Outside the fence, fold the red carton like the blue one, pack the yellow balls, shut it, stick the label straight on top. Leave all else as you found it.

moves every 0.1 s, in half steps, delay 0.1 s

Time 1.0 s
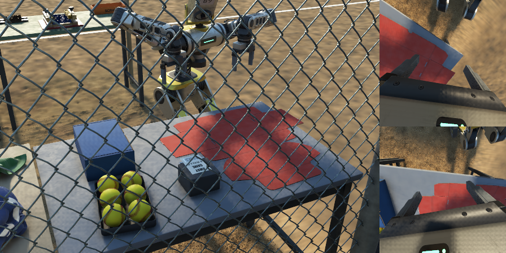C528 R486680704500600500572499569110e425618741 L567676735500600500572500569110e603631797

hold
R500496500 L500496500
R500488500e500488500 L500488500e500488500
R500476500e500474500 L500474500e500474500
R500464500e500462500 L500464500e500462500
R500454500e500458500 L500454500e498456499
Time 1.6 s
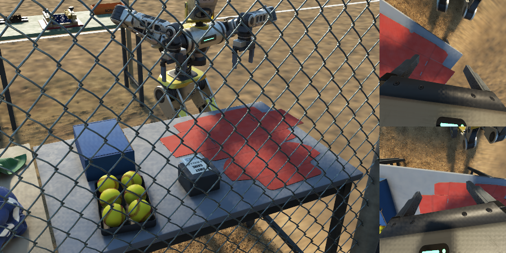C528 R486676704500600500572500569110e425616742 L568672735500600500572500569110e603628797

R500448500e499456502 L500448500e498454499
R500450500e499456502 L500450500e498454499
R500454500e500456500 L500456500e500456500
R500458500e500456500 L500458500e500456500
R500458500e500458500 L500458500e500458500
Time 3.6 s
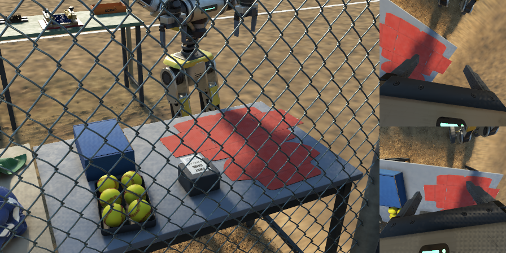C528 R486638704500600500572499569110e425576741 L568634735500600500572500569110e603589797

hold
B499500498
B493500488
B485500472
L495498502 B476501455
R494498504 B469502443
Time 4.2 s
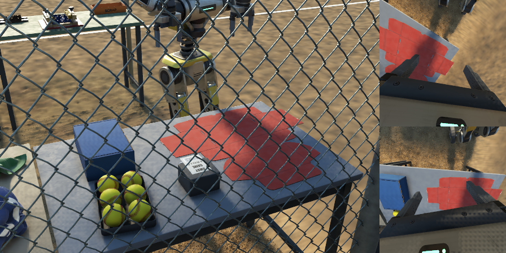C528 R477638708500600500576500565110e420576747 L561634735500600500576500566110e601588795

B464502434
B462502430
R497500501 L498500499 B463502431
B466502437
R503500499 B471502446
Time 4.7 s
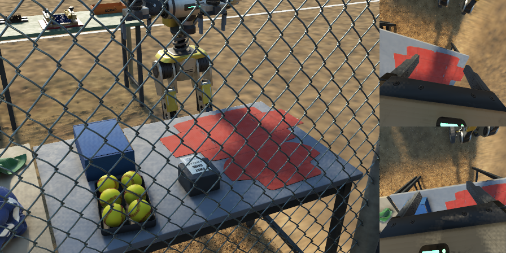C528 R439638735501600500589499545110e394576785 L526633740500600500589500545110e581588789

B478501459
L504500500 B487501475
B497500491
R504500495 B509500499
B521500500
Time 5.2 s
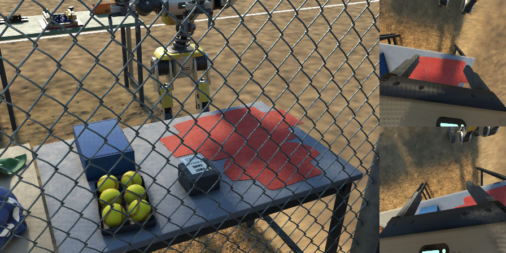C528 R426638749501600500594499535110e385576808 L513633745500600499594500535110e571588788

B534500498
B545500497
B554500497
B560500496
B564500496
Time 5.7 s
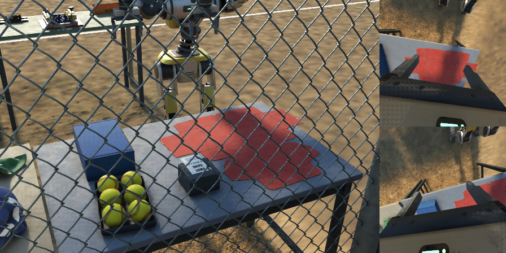C528 R433638728501600500594499534110e391576790 L521633724500600500594500535110e577588769

B565499496
B563499496
L500500500 B559500496
B552500497
B543500498
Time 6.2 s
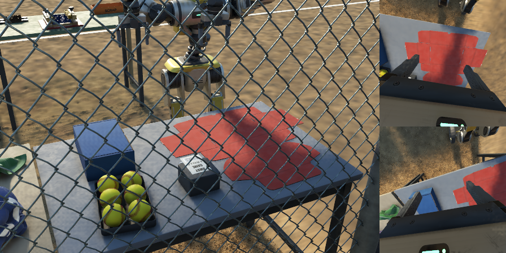C528 R443638698500600500594499533110e402576760 L530633692500600500594500533110e588588737

B532500498
B520500498
hold
hold
B500500500
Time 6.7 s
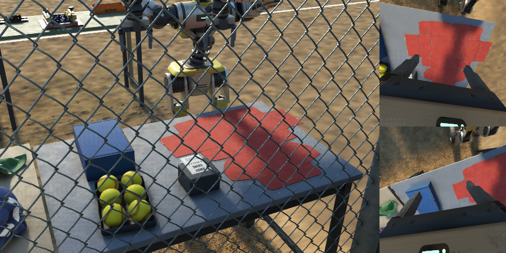C528 R447638686500600500595499532110e407576746 L534634680500600500594500533110e593589722

hold
L496504498503496503500
L488506504504490510500
L477508508508486516500e506504500
L471510508512480522500e508504501
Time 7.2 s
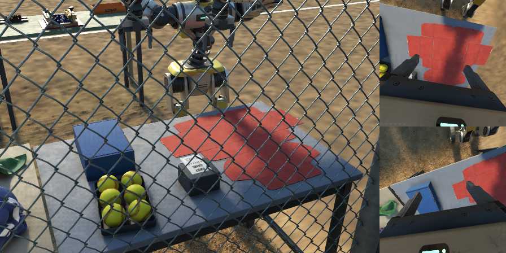C528 R447638687501600500595499532110e407576747 L532634681495600502593504537110e593589721

L463510506516470528500e511510500
L455508510522464535500e515512500
L449502509527456539500e518516499
L444496505533448542500e520518499
L441488497541442547500e522520500
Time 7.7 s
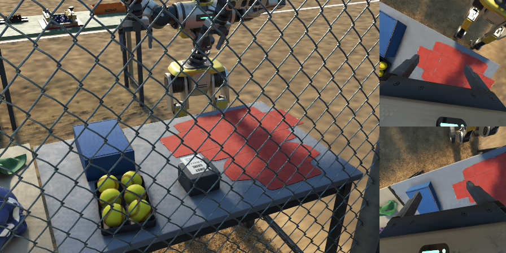C528 R447638687500600500595500532110e407576747 L520636683463592514572519567110e596592721

L441476486549434550500e523522501
L447466472557428550500e523524501
L456460456567422552500e527528503
L468456435576416553500e529530503
L487456415584414554500e527532503
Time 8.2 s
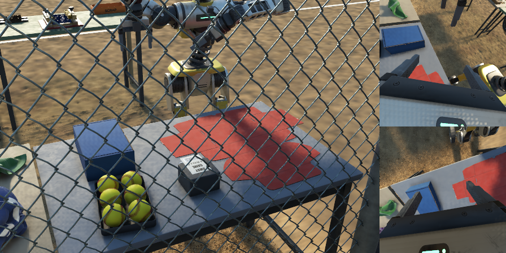C528 R447638687501600500595499532110e407576747 L507628676417555512509493599110e601598721

L510462396591412557500e528530505
L537478379597410557500e531532508
L565500369603410560500e529534508
L591524364606410563500e529532510
L614552370608410564500
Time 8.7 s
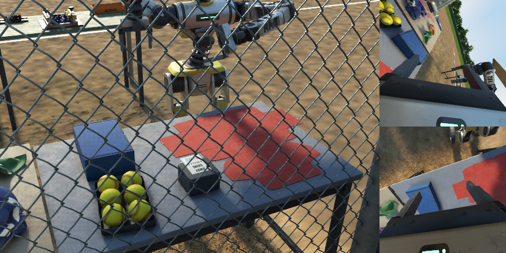C528 R447638687501600500595499532110e407576747 L516623646408515464470414541110e609606723

L633584386608410564500
L646612409605410565500
L652634435601410563500
L652650467596410561500
L645658499591410557500
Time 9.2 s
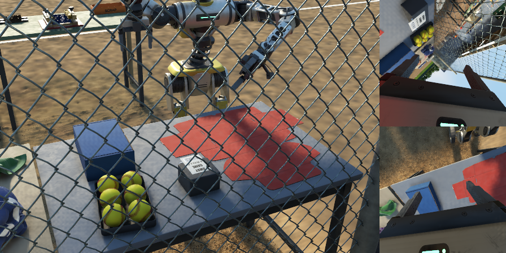C528 R447638687501600500595499532110e407576746 L553650621449530419536422449110e615613726

L633660529586412553500
L632650552580412548500e522524515
L630634569574412541500e520514515
L620614582568414534500e519508517
Re500504500 L601598591560420529500e517506516
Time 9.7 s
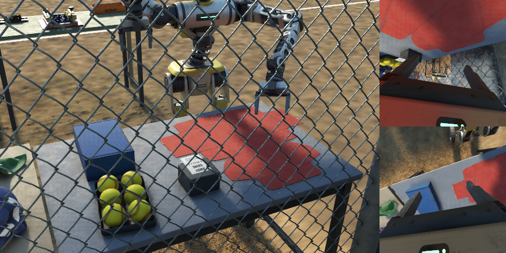C528 R447638687501600500595499532110e407576746 L589689633489574434596490473110e621620730

L580580594551428523500e517504516
L561564588544436518500e513504512
L546550577540446514500e509504510
L534536564532458511500e506502507
L524526551523468507500
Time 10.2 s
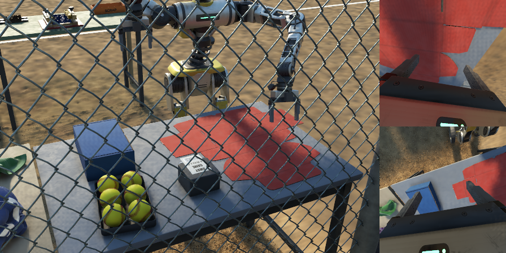C528 R447638687500600500595500532110e407576746 L606707656503595469594508533110e625622734

L516516535516480504500
L508508518508490501500
hold
hold
L498500499
hold
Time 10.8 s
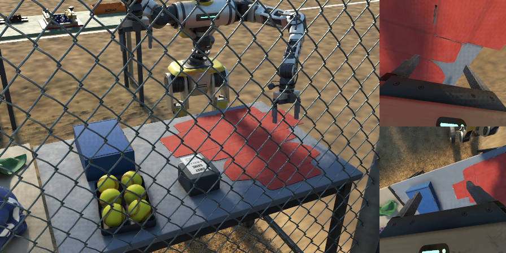C528 R447638687501600500595499532110e407576746 L609710662504598478589507546110e626622735

hold
R499500497
R497502490499502497500
R496506483497504492500e490520494
R495508476496504490500e482530491
R493510469495506487500e479536487
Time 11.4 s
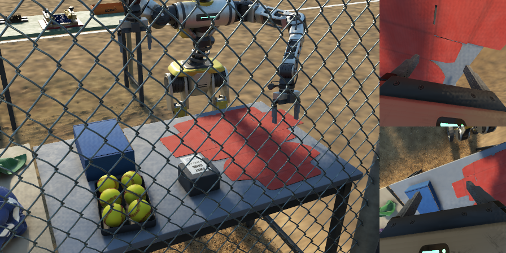C528 R446638684504600499595497531110e406577746 L609711662504598478589507546110e626622735

R492514462495508485500e479540483
R490520455493508484500e477548477
R491526449494510482500e476554475
R492532445495510481500e478560469
R494542441496510479500e480568464
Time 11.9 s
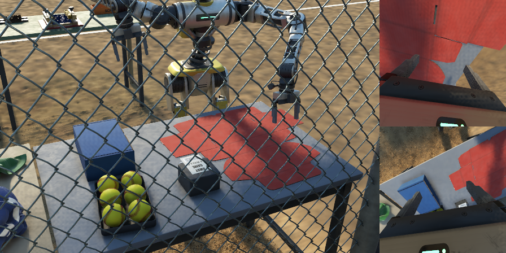C528 R444643673519598493596483524110e400589740 L609710662504598478589507546110e626622735

R498550436496512479500e484574459
R501558434497512481500e491576453
R510566433499510482500e498582447
R519574432502508484500
R531582430503508486500
